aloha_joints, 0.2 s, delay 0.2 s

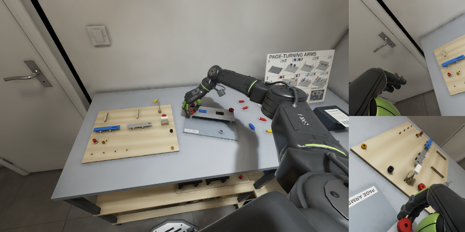R joints 76 48 -86 55 123 -72 -82, 551 -324 56, -1 0 -100, 19 98 0, 14, tips 11 31 124, 25 58 125, 6 63 125, -10 41 57, -22 41 52. L joints -2 120 34 124 105 -70 50, 377 273 375, 0 0 -100, -100 0 0, 96, tips 15 12 123, 21 -106 124, 4 -106 125, -13 -107 122, -28 -104 102. Torso joints 401. Base. Head -23 46. Camera 95 -31 572, 64 -27 -72, -39 -92 0
[-0.027, 2.100, 0.595, 2.167, 1.839, -1.229, 0.871, 1.00, 0.015, 0.012, 0.123, 0.021, -0.106, 0.124, 0.004, -0.106, 0.125, -0.013, -0.107, 0.122, -0.028, -0.104, 0.102, 1.326, 0.842, -1.494, 0.955, 2.150, -1.254, -1.433, 0.15, 0.011, 0.031, 0.124, 0.025, 0.058, 0.125, 0.006, 0.063, 0.125, -0.010, 0.041, 0.057, -0.022, 0.041, 0.052, 0.401, 0.000, 0.000, 0.000, -0.400, 0.798]

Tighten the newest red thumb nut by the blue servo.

[-0.028, 2.102, 0.595, 2.166, 1.839, -1.228, 0.871, 1.00, 0.015, 0.012, 0.123, 0.021, -0.106, 0.124, 0.004, -0.106, 0.125, -0.013, -0.107, 0.122, -0.028, -0.104, 0.102, 1.317, 0.904, -1.497, 1.070, 2.114, -1.120, -1.254, 0.00, 0.022, 0.061, 0.111, 0.021, 0.043, 0.119, 0.005, 0.046, 0.117, -0.011, 0.043, 0.056, -0.022, 0.042, 0.050, 0.401, 0.000, 0.000, 0.000, -0.400, 0.798]
